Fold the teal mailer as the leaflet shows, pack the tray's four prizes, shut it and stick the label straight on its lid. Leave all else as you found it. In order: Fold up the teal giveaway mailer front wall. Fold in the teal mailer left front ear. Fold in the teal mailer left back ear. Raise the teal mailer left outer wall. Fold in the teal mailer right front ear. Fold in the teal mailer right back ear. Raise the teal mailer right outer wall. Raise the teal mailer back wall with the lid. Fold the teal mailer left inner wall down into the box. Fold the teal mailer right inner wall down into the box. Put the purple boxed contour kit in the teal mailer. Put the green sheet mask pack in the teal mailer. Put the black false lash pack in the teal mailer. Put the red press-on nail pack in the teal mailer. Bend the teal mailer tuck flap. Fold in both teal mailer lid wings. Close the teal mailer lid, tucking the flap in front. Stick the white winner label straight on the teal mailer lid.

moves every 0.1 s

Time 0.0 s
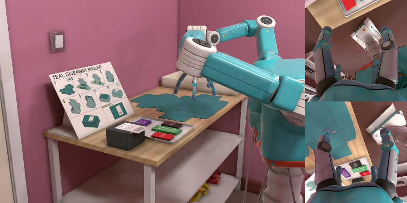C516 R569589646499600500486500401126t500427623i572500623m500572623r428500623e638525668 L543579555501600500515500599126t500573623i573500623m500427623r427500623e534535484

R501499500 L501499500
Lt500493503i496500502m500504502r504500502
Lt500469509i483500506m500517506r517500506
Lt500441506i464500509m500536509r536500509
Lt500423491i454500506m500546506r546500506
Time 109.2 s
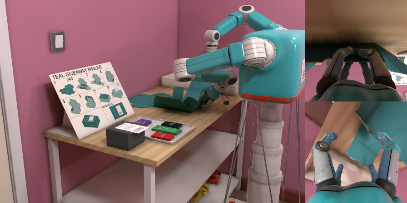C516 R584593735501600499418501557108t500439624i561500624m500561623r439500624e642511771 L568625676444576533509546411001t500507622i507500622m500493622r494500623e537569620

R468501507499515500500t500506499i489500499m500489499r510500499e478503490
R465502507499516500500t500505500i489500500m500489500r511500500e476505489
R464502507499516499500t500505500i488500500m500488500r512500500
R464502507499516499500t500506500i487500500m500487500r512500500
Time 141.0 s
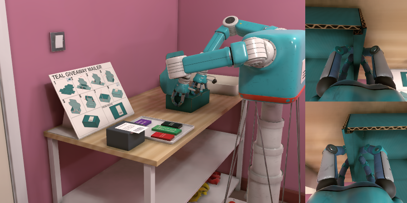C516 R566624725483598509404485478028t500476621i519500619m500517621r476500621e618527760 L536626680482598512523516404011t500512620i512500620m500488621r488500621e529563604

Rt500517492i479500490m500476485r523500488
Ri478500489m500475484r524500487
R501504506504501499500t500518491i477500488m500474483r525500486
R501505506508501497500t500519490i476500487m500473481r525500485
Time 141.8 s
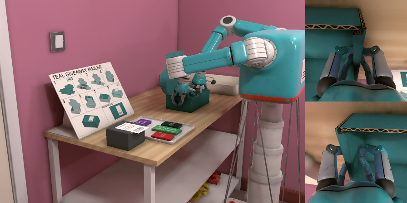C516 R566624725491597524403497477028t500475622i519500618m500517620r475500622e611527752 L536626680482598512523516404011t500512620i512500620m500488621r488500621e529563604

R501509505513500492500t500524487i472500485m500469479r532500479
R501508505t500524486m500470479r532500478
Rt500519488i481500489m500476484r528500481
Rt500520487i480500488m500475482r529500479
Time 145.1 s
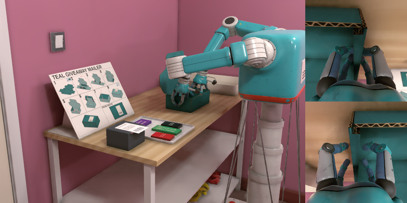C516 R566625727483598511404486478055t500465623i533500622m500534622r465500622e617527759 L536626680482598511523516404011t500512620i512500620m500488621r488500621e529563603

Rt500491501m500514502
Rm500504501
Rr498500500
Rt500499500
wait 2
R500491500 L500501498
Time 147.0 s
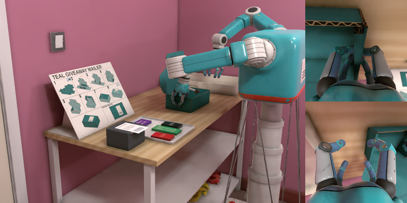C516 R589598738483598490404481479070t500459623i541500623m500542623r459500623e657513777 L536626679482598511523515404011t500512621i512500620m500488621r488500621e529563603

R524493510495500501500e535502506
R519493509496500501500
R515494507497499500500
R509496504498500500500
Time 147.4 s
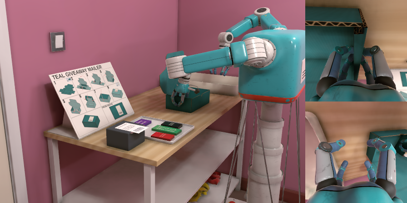C516 R600595743482597482405478480070t500459623i541500623m500542623r459500623e670514779 L536626679482598511523515404011t500512620i512500620m500488621r488500621e529563603

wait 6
L501499499
hold
hold
Li467500469m500535466r534500467
Lt500482487i475500479m500528477r527500478
Lt500498497i494500495m500508494r507500494
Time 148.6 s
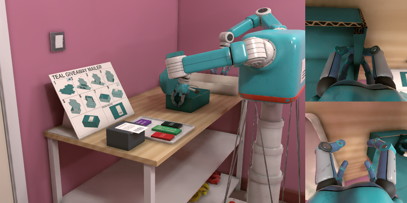C516 R600595743482596481404478480070t500459623i541500623m500542623r459500623e671514779 L536626679482598511523515404011t500512620i512500620m500488621r488500621e529563603

Lt500510502i510500502m500491501r491500501
Lt500512503i513500503m500488502r488500503
Lt500512504i514500504m500486503r487500504
Lt500506502i508500502r492500502
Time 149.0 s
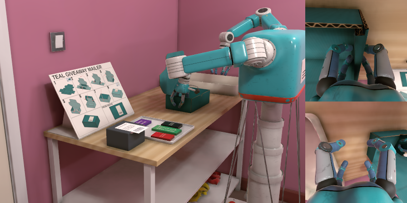C516 R600595743482596481405478480070t500459623i541500623m500542623r459500623e671514779 L536626679482598510523514404032t500523623i522500623m500478622r478500623e529563603

Lt500501501i502500501m500497501r498500501
Lt500499500m500501500
Li499500500r501500500
L501497500
L501490500500501499500
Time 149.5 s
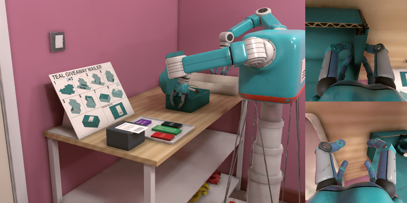C516 R600595743482596481404478480070t500459623i541500623m500542623r459500623e671514779 L536626679482598510523514404035t500524624i524500623m500476623r476500624e529563604

L501481501
L500472501499501498500e497483503
L500467501498501497500e497480504
L500468502498501498500e498482504
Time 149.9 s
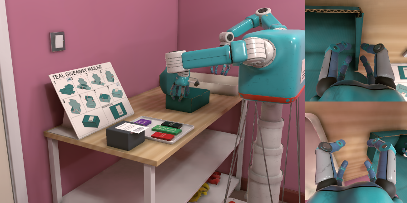C516 R600595743482596481404478480070t500459623i541500623m500542623r459500623e671514779 L536615680485598509522512403035t500524624i524500623m500476623r476500623e528556604

L501471501499501498500e499486504
L501475501499501498500e499487502
L501480501
L500488501
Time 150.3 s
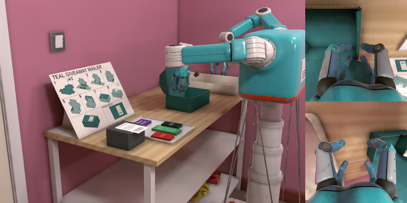C516 R600595743482596481405478480070t500459623i541500623m500542623r459500623e671514779 L536606680488599508521510403035t500524624i524500623m500476623r476500623e527550605

hold
hold
hold
Lt500497500m500501501r501500500
Lt500485500i499500503m500500504r502500503
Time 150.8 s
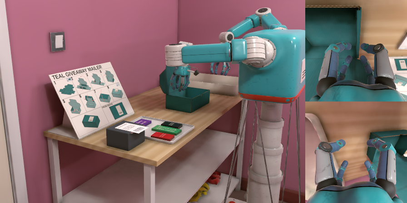C516 R600595743482596481404478480070t500459623i541500623m500542623r459500623e671514779 L536604681488599508521510403034t500524624i524500623m500476623r476500623e527550605

Lt500468496i500500506m500504506r504500506
Lt500459489i494500506m500504506r504500507
Lt500466486i493500504m500506503r505500504
Lt500481489
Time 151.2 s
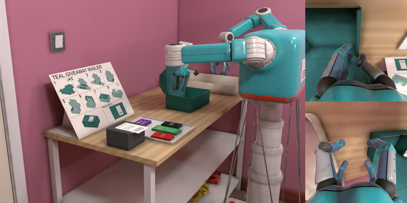C516 R600595743482596481404478480070t500459623i541500623m500542623r459500623e671514779 L536604681488599508521510403000t500483615i521500630m500477631r479500631e527550605

Lt500494495m500503500r505500500
Lt500498498i497500499m500504499r503500499
Lt500503502i490500492m500508493r508500493
Lt500510506i496500480m500508479r505500479
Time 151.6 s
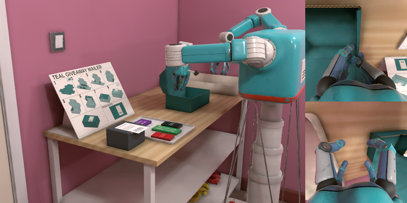C516 R600595743482596481404478480070t500459623i541500623m500542623r459500623e671514779 L536604681488599508521510403000t500483616i512500626m500480628r487500627e527550605

Lt500516508i503500467m500506466r501500466
Li509500471m500502465r491500468
Lt500515508
Lt500505502i504500493m500498490
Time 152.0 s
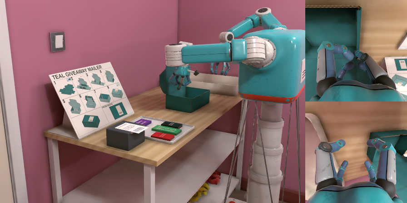C516 R600595743482596481404478480070t500459623i541500623m500542623r459500623e671514779 L536604681488599508521510403001t500498623i516500596m500483595r484500594e527550605

Lt500502501i503500498m500497497r497500497
Lt500501500i502500497m500498498
Lt500502498m500508502r499500499
Lt500516504m500504504
Lt500516504m500500505
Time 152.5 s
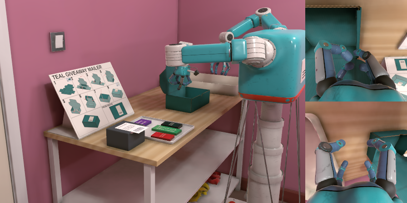C516 R600595743482596481404478480070t500459623i541500623m500542623r459500623e671514779 L536604681488599508521510403004t500503623i519500592m500485594r481500591e527550605

Lt500516503m500496507
Lt500516501m500495507
Lt500516500m500496506
Lt500516500m500497506
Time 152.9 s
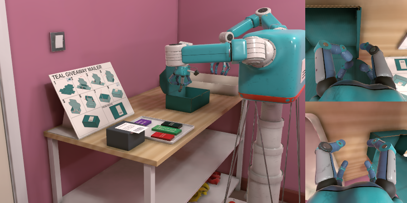C516 R600595743482596481404478480070t500459623i541500623m500542623r459500623e671514779 L536604681488599508521510403030t500524627i519500591m500481602r480500591e527550605

Lt500516498m500497506
Lt500515497m500497505
Lt500509497m500496505
Lt500502497m500496505
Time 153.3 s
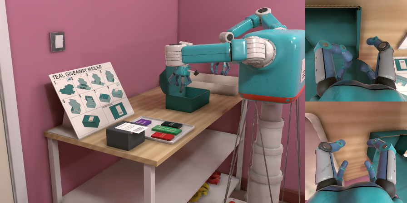C516 R600595743482596481404478480070t500459623i541500623m500542623r459500623e671514779 L536604681488599508521510403051t500542624i519500591m500477608r480500591e527550605

Lt500496498m500496505
Lt500494498m500496505
L499499495500498499500t500495498m500496505
L495499487500495499500t500497498m500495504
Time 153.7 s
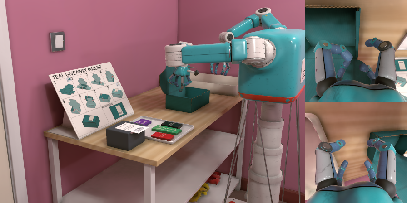C516 R600595743482596481404478480070t500459623i541500623m500542623r459500623e671514779 L536604679488599507523510403052t500536621i519500591m500471615r480500591e527550604

L491500478500492499500m500495504
L487501471499489498500m500495504
L484502465499487497500m500495504
L482502460500485497500m500494503
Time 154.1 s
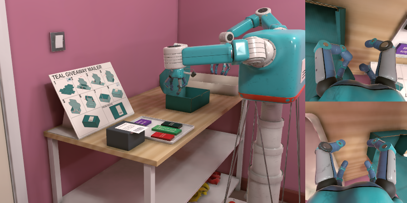C516 R600595743482596481405478480070t500459623i541500623m500542623r459500623e671514779 L529605666491599505540508409057t500535620i519500591m500465620r480500591e525550593

L480502458500484498500t500501501m500494503
L478503458499484498500m500494503
L476505459499485497500t500502501m500496502
L473506462500487497500t500503501
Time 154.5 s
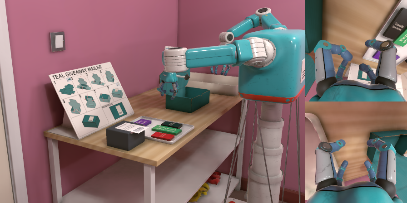C516 R600595743482596481405478480070t500459623i541500623m500542623r459500623e671514779 L519608648494600502560505421065t500537621i519500591m500459623r480500591e526550575

L470508464500488498500t500505502e505496470
L469509466499488498500
L468508467499489498500
L468508467500489499500
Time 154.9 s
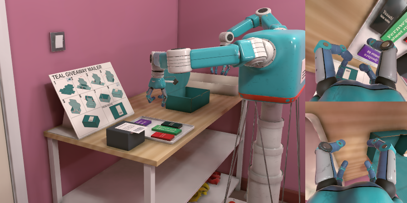C516 R600595743482596481404478480070t500459623i541500623m500542623r459500623e671514779 L506611634497600501572503431069t500541623i519500591m500458623r480500591e528550564

L469509468500489499500
L471508470499490499500
L475506474499492499500
L479505478500493499500
